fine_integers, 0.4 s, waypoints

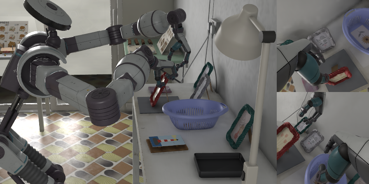R 684 -220 208, 31 11 -94, 90 29 33, 25, tips 24 27 133, 25 90 135, 8 54 93. L 793 -10 251, -48 10 -87, -85 18 49, 40, tips 22 -28 153, 30 -89 155, 6 -88 155. Base. Camera 27 -1961 827, 26 90 -34, 96 -27 0
68437,-22038,20780,17127,23656,4029,2490,2405,2684,13345,2499,8995,13500,844,5433,9294,79268,-1028,25121,17437,-21430,-5606,4008,2153,-2791,15349,2965,-8851,15461,597,-8827,15451,0,0,0

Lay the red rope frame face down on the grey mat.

68427,-22031,20771,17125,23656,4028,2490,2399,2679,13338,2496,8974,13467,844,5409,9312,74799,-555,17976,17425,-21430,-5621,4014,2167,-2772,15350,2962,-8845,15425,597,-8813,15447,-5,10,3
